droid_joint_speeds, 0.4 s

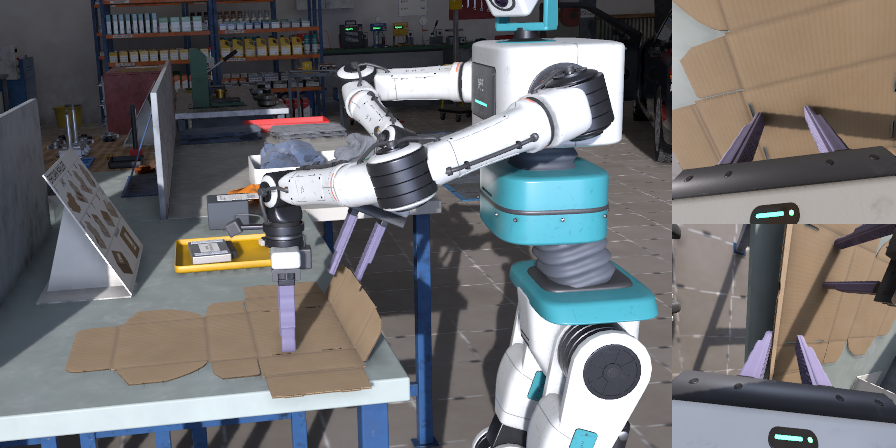R joints 90 23 -110 126 53 -78 14, 395 -52 881, 41 5 -91, 90 10 41, 40. L joints 74 24 -91 80 76 -80 61, 506 107 815, 2 0 -100, 5 -100 0, 70. Torso joints 385. Base. Camera 472 1609 1355, -4 -97 -22, -100 5 -4

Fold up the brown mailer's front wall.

[0.01, -0.01, 0.06, -0.40, 0.13, 0.18, -0.36, 0.69, 0.00, 0.00, 0.00, 0.00, 0.00, 0.00, 0.00, 0.45, 0.000, 0.000, 0.000, 0.000]
